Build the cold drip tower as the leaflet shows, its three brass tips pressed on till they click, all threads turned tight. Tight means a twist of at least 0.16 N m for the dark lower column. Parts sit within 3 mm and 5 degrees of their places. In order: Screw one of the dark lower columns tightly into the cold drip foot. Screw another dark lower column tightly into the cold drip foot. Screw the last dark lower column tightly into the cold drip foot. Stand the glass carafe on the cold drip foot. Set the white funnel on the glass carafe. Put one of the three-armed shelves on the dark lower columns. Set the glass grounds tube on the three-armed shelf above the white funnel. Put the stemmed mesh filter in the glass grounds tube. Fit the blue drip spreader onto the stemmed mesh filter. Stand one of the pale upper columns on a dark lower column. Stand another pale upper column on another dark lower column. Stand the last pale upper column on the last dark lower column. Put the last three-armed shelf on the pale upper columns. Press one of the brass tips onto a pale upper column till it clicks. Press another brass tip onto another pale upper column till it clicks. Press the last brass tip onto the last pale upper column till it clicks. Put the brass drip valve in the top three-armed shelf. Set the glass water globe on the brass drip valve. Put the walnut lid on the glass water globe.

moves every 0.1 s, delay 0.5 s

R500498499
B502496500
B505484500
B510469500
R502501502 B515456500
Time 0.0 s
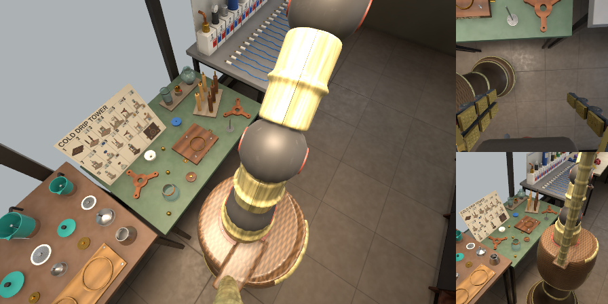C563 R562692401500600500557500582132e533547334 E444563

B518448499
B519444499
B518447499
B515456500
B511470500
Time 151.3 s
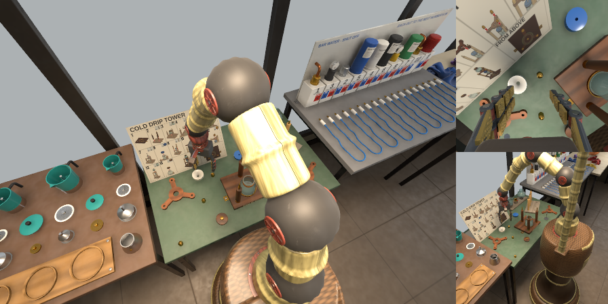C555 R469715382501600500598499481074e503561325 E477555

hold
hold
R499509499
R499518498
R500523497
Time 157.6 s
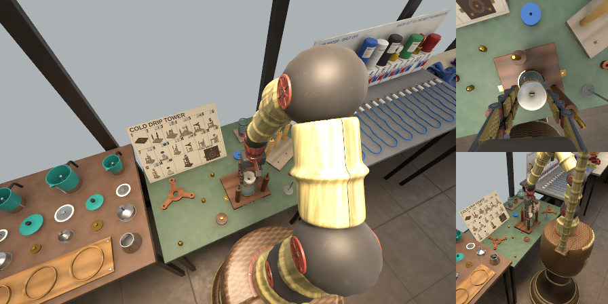C555 R521708365500600500598500519056e529549311 E477555

R501504499
R501503499
R501503499
R500498499
hold
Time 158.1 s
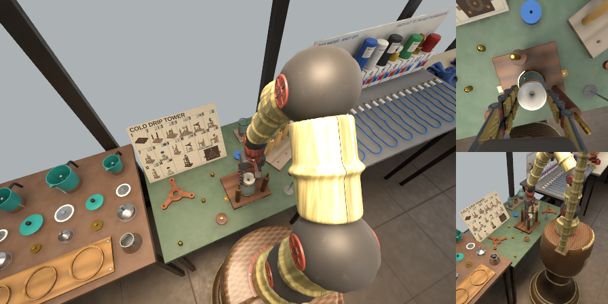C555 R521710365500600500598500519056e529550313 E477555

hold
R501499499
hold
hold
R501499499500500500514
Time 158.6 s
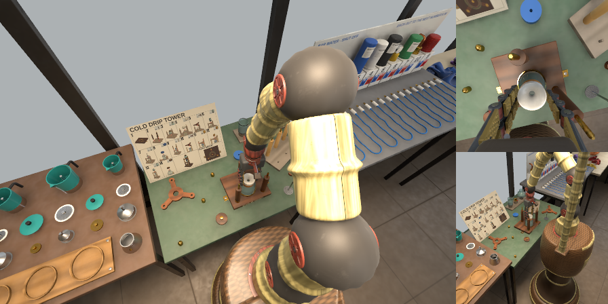C555 R521712365500600500598500519056e529551315 E477555

hold
hold
R500499499
hold
hold
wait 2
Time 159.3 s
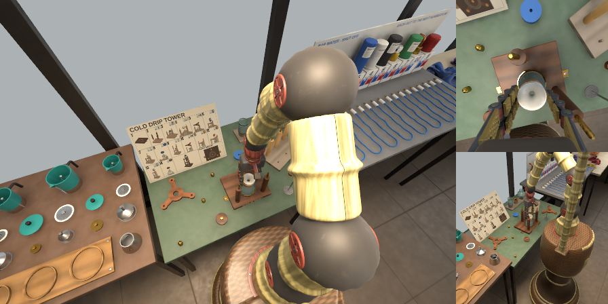C555 R521712365500600500598500519056e529551314 E477555

R501486499500500500463
R501472500
R503456501
R507449500500498500500
R518449503500495500500
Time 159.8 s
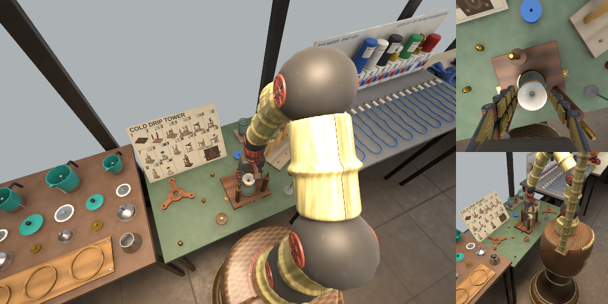C555 R521712365500600500598500519070e529551314 E477555

R530456506500492500500
R543470510499489500500
R551483512499486499500
R555498513499485499500
R556508512500485499500
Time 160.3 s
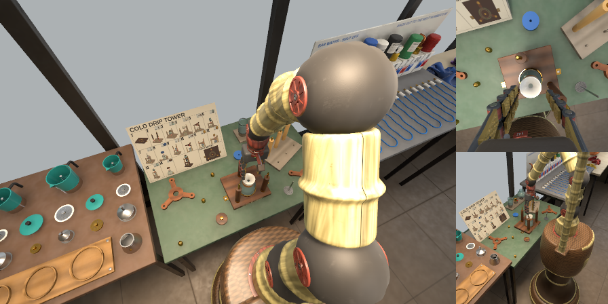C555 R523694365500600501598500521055e531544303 E477555

R555516511500485499500
R553521509500485499500
R551525509500486499500
R549528510501486499500
R547531509501487499500
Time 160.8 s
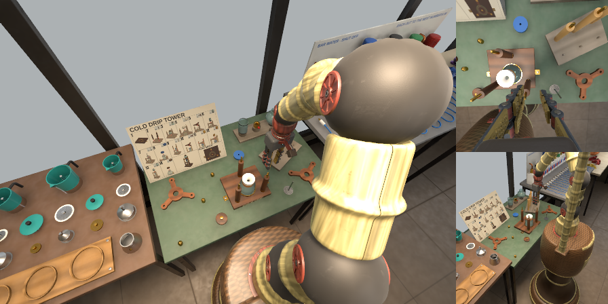C555 R545684370499600500591501541033e538540297 E477555

R545534508501487499500
R542537508501488499500
R540540507501489499500
R536543506501490498500
R531545505501491498500
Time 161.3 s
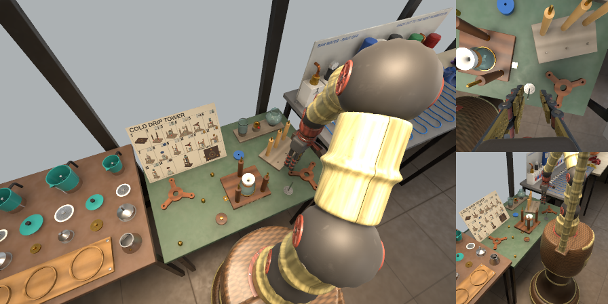C555 R571697375499600500578501563033e549547310 E477555

R521542503501493499500
R513536501
R506521500
R501508499
hold
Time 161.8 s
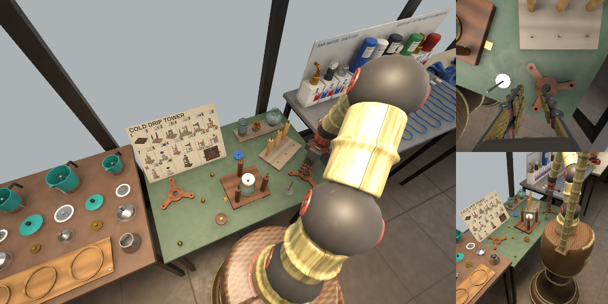C555 R591717379499600500565501576033e563560324 E477555

hold
hold
hold
hold
R499499498
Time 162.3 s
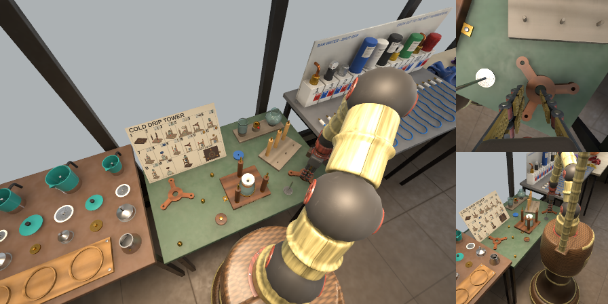C555 R596729380499600500561500579033e570571332 E477555

hold
hold
R499498500
hold
hold
R500506498500499500500
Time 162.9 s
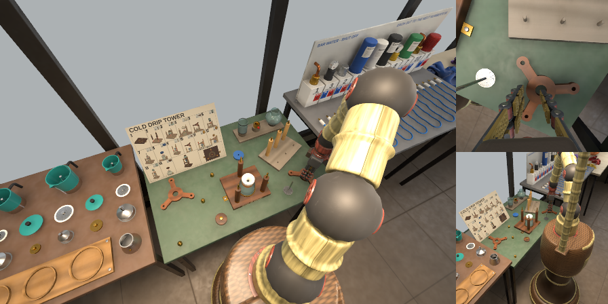C555 R596729380500600501561500579033e570571332 E477555

R500514497
R500519497
R501515500
R500508499
hold
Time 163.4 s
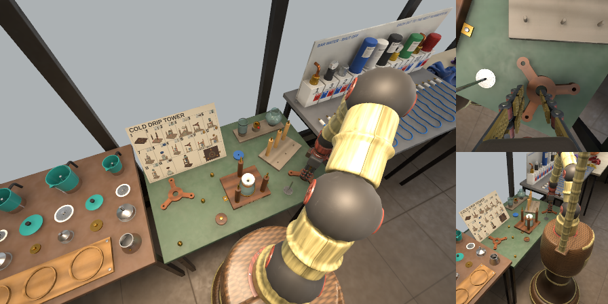C555 R596729380500600501561500579033e570571332 E477555

hold
hold
hold
R500499500500500500482
hold
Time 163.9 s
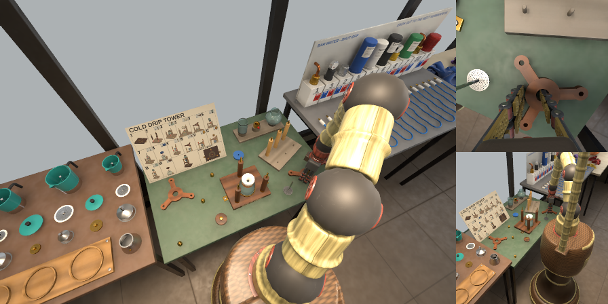C555 R596737380499600500560500580033e572576335 E477555

hold
R499498498
hold
hold
hold
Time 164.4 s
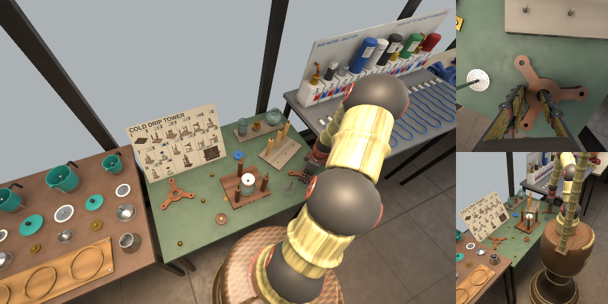C555 R596737380500600500560500580033e572576335 E477555

hold
hold
R500498499500500500490
hold
hold
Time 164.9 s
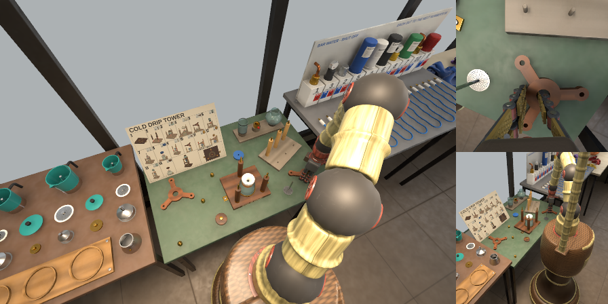C555 R596737380500600500560500580023e572576335 E477555

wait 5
R499498499
hold
hold
hold
R499485499
R498472498
R495457498500502499500
R490451497500504500500
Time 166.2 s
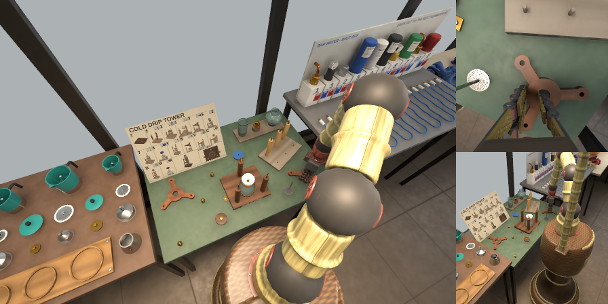C555 R596737380500600500560500580023e572576335 E477555

R484446497500506500500
R478448495500508500500
R472452494499510500500
R466455493499512501500
R461460492499515501500
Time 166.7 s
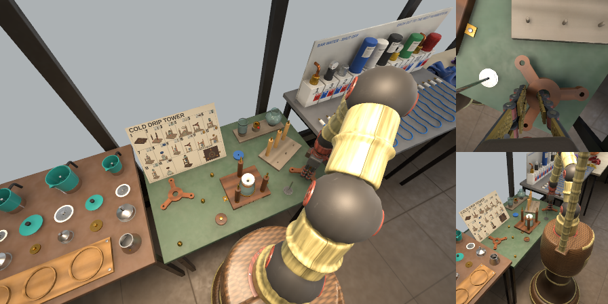C555 R594726379500600500562499579023e569569331 E477555

R457465491500516501500
R453470491500517501500
R450474490500518501500
R449478489500519501500
R449482489500519501500
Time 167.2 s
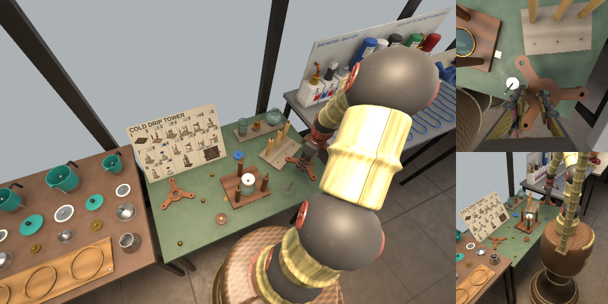C555 R581702377501600500574499567023e557553317 E477555

R449486489500519501500
R449488490500519501500
R448492489500519501500
R448494490500519501500
R449498489500519502500
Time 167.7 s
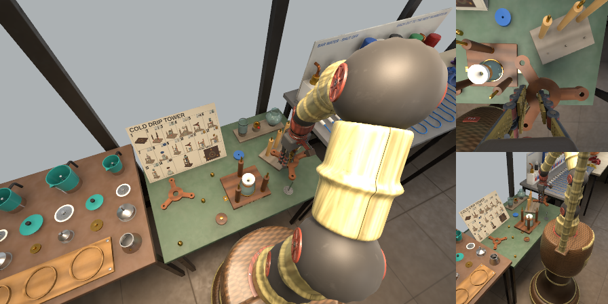C555 R558689373501600501591499542023e544543304 E477555

R450499490500518502500
R457504491500516501500
R466507493500513501500
R480506496500508501500
hold
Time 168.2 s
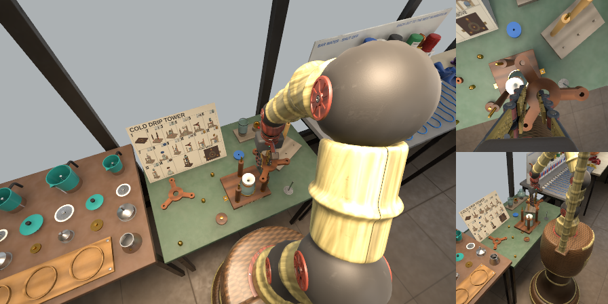C555 R532685369501600501599499510023e535540296 E477555

R500499499
hold
hold
hold
hold
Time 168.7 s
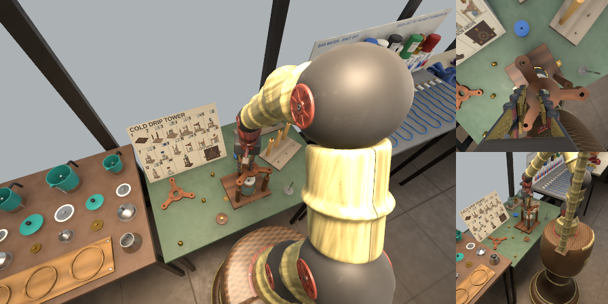C555 R515687366501600501599499489023e530540296 E477555

R501499500
hold
hold
hold
R501500499
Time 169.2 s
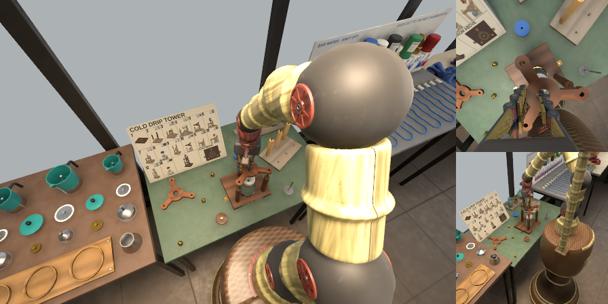C555 R515687366500600501599500488023e529541296 E477555

R501502499
R501504499
R501504500
R501504499
R501504499500500501500
R501505499
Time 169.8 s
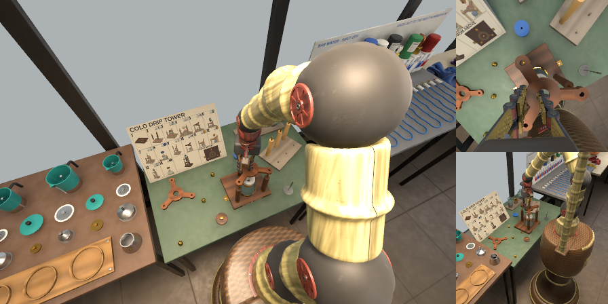C555 R515688366500600501599500488023e529541297 E477555

R501505499
R501504499
R501504499
R501504499
R501504500
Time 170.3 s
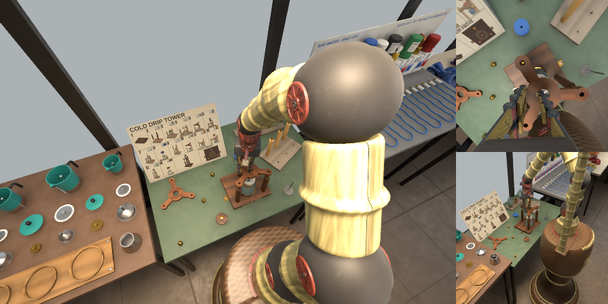C555 R515691366500600501599501488023e529542299 E477555

R500504500
R500504499
R501504499
R501504499
R501504499
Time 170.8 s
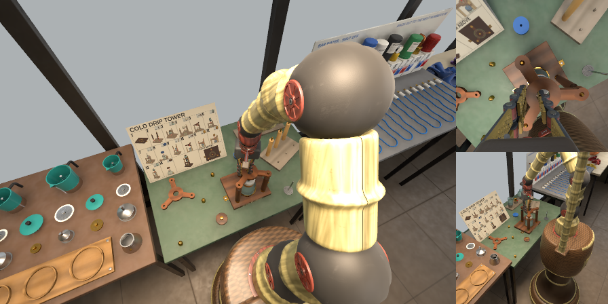C555 R515694366499600501599501488023e529543301 E477555

R501504499
R501504499
R501504499
R500504500
R500504500
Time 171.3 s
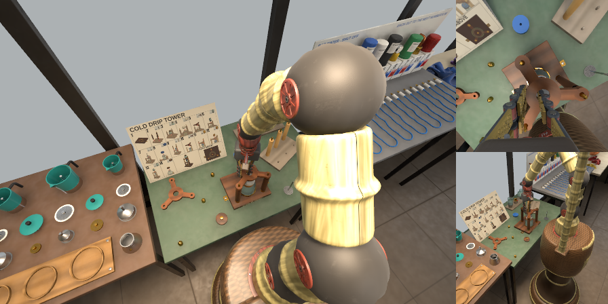C555 R515697366499600501599501488023e528544303 E477555

R501503499
R501498499
hold
hold
hold
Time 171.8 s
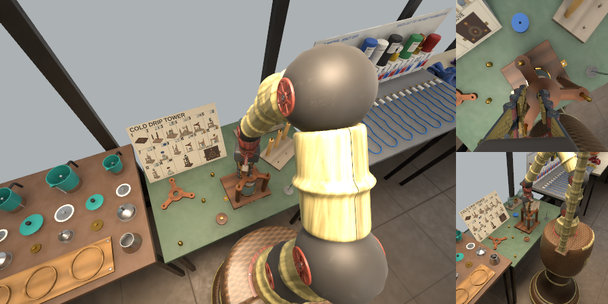C555 R515700366499600501599501488023e528545305 E477555

hold
hold
R501499499500500500510
hold
R500499499
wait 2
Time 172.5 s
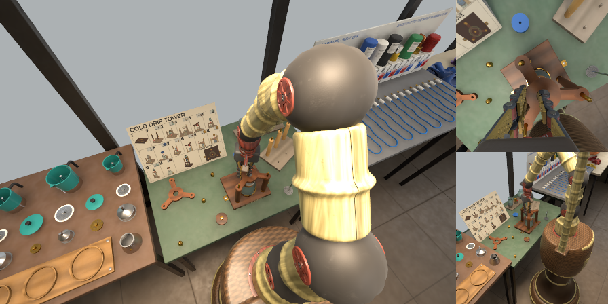C555 R515699366499600501599501488023e528545305 E477555

hold
hold
hold
R501485501500500500539
R501472505
R502464520
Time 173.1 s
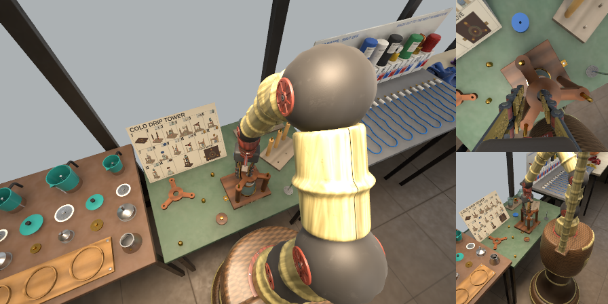C555 R515700366499600501599501488033e528545305 E477555

R503468536
R503478552
R504489559
R504497560
R504500559
R505503557
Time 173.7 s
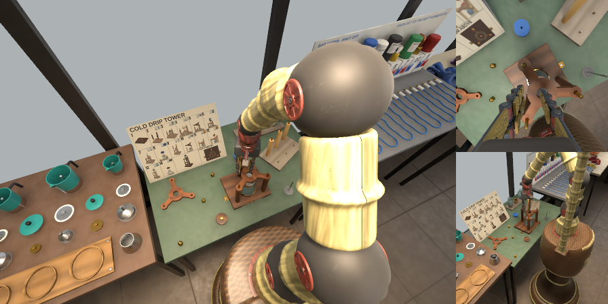C555 R515691369499600501599501488033e529543302 E477555

R504505558
R504508558
R504510559
R504512558
R503514557
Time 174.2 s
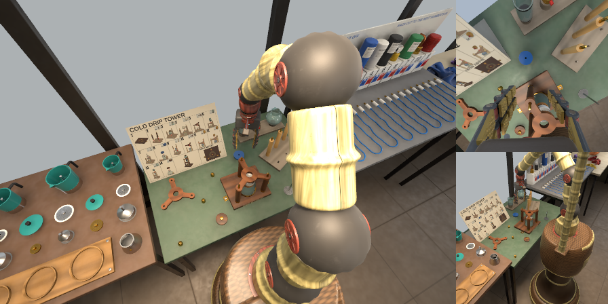C555 R517686397499600499599500488071e528548317 E477555

R503517555
R503519553
R503522544
R502522532
R500514516
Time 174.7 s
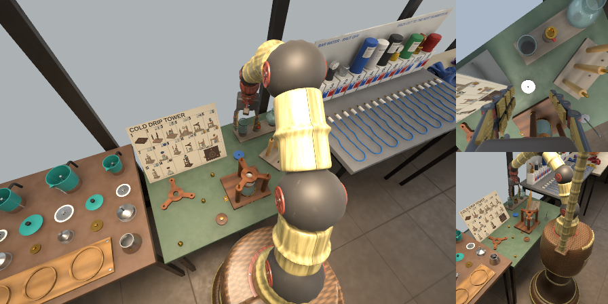C555 R519690426499600499599500488072e528563339 E477555

hold
hold
hold
hold
hold
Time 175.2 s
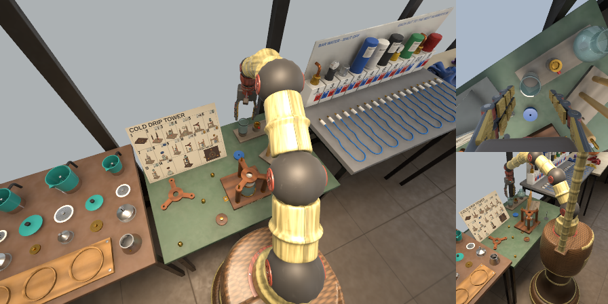C555 R521701450500600499599500488072e529583357 E477555

hold
hold
hold
R498510497500500499500
R497523496
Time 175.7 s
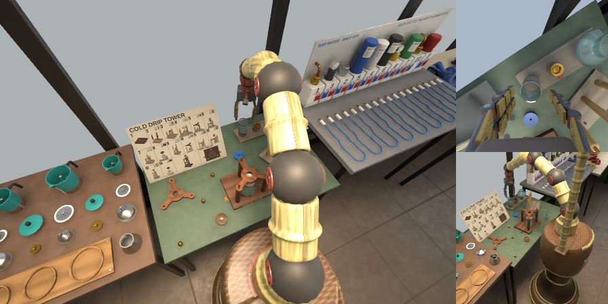C555 R521702452500600500599501488072e528584358 E477555

R497531495
R498526498
R500514498
R500504498
hold
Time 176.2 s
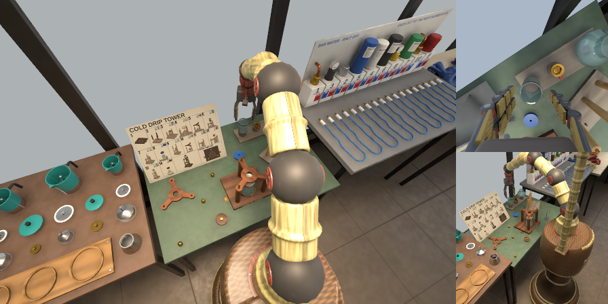C555 R521705452500600500599500488072e528585359 E477555

hold
hold
hold
hold
R500497498
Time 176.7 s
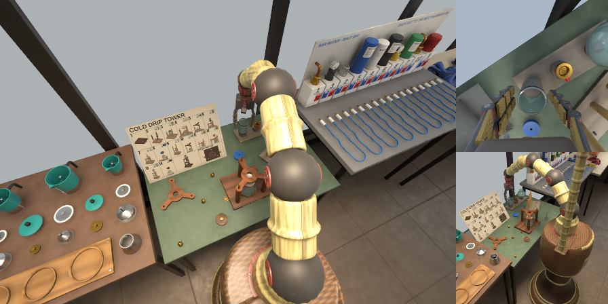C555 R520715451500600500599500488072e527590361 E477555

hold
hold
hold
R500499499500500500477
hold
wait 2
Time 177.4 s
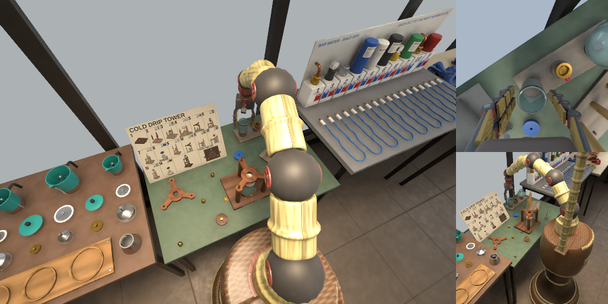C555 R520714451500600500599500488072e527590361 E477555

R499497498
hold
hold
hold
hold
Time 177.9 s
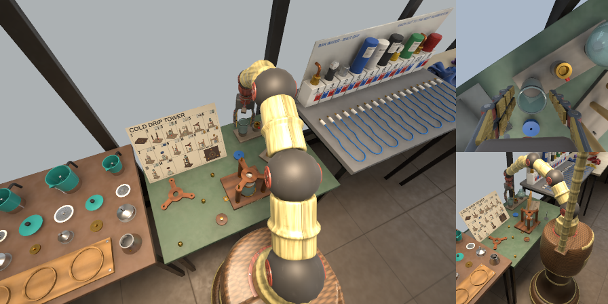C555 R520714451500600500599500488071e528590361 E477555

R500498499500500500493
R500498499500500500504
hold
hold
hold
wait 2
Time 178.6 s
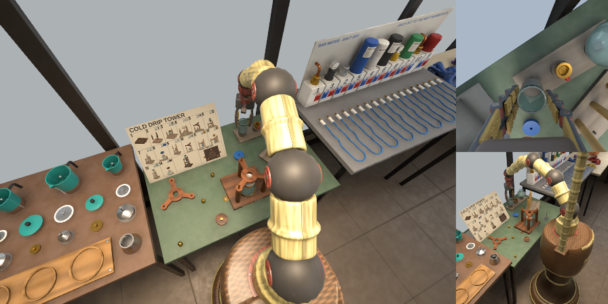C555 R520714451500600500599500488054e527590361 E477555

R500490498
R500481498
R499471497
R499467491
R500462478
R501460464
R501460455
